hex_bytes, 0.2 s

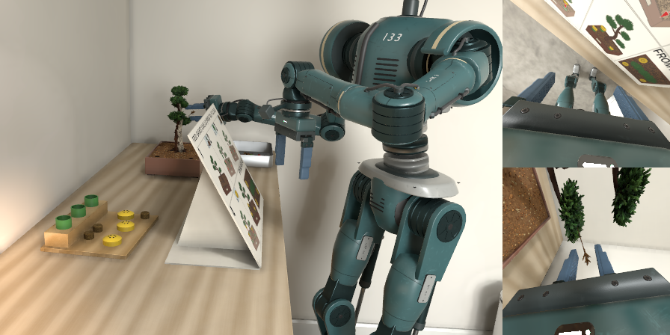R -200 292 1750, -93 13 34, -21 -95 -21, 32. L 109 298 1111, 0 100 0, -39 0 92, 110. Base. Camera 1317, 1 26 96, 100 -5 0

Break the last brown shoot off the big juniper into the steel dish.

800800800800800800FFF800800800800800800000800800800
